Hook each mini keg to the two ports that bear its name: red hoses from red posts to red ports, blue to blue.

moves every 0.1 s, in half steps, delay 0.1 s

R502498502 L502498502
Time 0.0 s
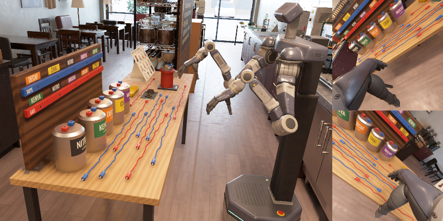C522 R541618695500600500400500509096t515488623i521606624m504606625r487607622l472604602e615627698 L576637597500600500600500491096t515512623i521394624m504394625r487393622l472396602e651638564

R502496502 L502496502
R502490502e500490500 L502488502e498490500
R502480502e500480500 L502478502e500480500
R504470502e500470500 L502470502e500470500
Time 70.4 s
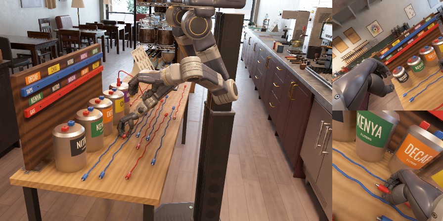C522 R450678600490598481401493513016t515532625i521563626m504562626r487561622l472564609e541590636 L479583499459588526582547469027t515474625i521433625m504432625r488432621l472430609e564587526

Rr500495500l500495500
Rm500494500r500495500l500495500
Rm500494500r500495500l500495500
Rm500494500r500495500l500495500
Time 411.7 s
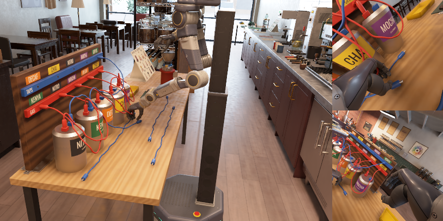C522 R492583734458588476416453474026t515526624i521567625m504567625r487568621l473570609e564592700 L461674649495599514584512447014t516463622i521435625m504433627r488433621l472430609e542592588

Lt500501500l500501500
Lt500494499l500502500
Lt500493499m500501499
hold
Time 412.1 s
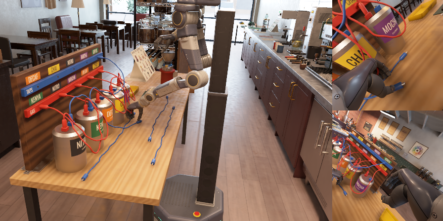C522 R492583734458588476416453474026t515526624i521567625m504567625r487568621l473570609e564592701 L460673649493599515584514448027t515476625i521434625m504434626r488433621l472430609e542592588

Ll500501500
Lm501501499
L500486500t500497499i499500500m500502499r500507500l500507500
L500460500t500492498i500503499m500503499
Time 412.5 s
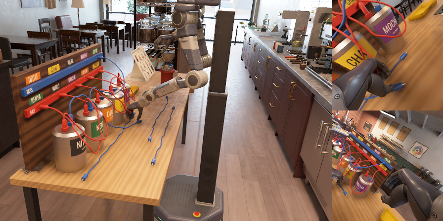C522 R492583734458588476416453474026t515526624i521567625m504567625r487568621l473570609e564592700 L459673649493599515584514448025t516473624i521433625m504435625r488433621l472431609e542591588

L502442498t500497499i500501500m500501500r500504500
L502436500t500492498i500504499m500502499r500501500
L502436500t501487496i499507498m500503499
L500436500t499504502i500500501m500499501r500496500l500495500
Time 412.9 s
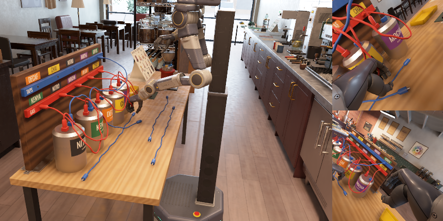C522 R492583734458588476416453474026t515526624i521567625m504567625r487568621l473570609e564592700 L459660649493599515584514448014t516465622i521436624m504437624r488439621l472437609e546590587

L500452500
L502478500t499510503i500496502m500496502l500495500
Li500498500m501496500l501497500
L500500500m501497500
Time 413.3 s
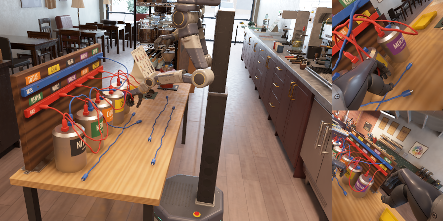C522 R492583734458588476416453474026t515526624i521567625m504567625r487568621l473570609e564592700 L459652649493599515584514448021t515471625i521434626m504436626r488435621l472432609e548589586

Li499500500
Li499501500
Li499502500
Lm500499500l499500500
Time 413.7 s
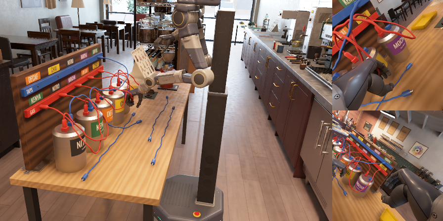C522 R492583734458588476416453474026t515526624i521567625m504567625r487568621l473570609e564592700 L459652649493599515584514448023t515471624i521433626m504434625r488435621l473431609e548589587

Li499503499l499501500
hold
Li499503499
hold
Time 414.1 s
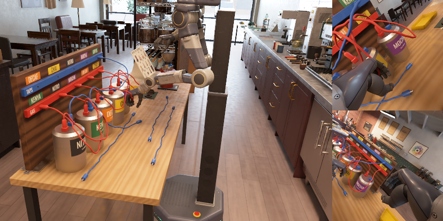C522 R492583734458588476416453474026t515526624i521567625m504567625r487568621l473570609e564592700 L459652649493599515584514448021t515471625i521435625m504435625r488435621l472432609e548589587

Lt500502500i499500500m499498500r500498500l500499500
L510488497t500511500i500490500m499488500r500489500l500489500
L522474496t500519500i499479500m500477500r500483500l500479499
L530468495i499477499m500476499l502479499
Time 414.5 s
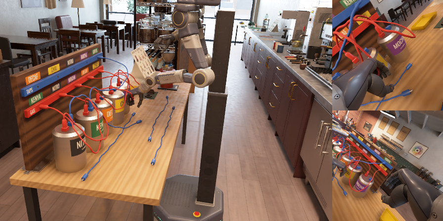C522 R492583734458588476416453474026t515526624i521567625m504567625r487568621l473570609e564592700 L461650649493599515584514448034t515477625i521429625m503428625r488428622l472426609e549588586

L532466493i499482498m501482498r500490500l503486498
L530464493i499490498l502492497
L530466493i500496499m501497499l500494498
L530468495i500499500m501501500l500496498
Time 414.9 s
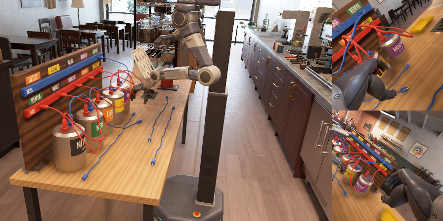C522 R492583734458588476416453474026t515526624i521567625m504567625r487568621l473570609e564592700 L467642648493599515584514448069t515490625i521408624m504405624r488415622l475408608e555585583

L528466495i500502501m500504501l500496498
L530466495i499503501m500506501l499500500
L530468493i499504501m500507501l500502501
L520478496i499504501m501507501l499508503
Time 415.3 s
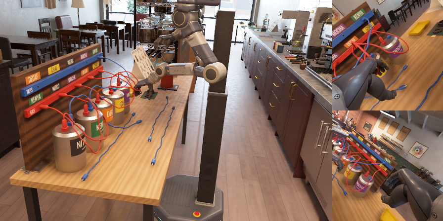C522 R492583734458588476416453474026t515526624i521567625m504567625r487568621l473570609e564592700 L474635647493599515584514448066t515490624i521411625m504409624r488415622l473404606e561580580

L508490497i499503501m501506501
Li499502500m501505501l499506501
Li499502500
Li500501500l500501500
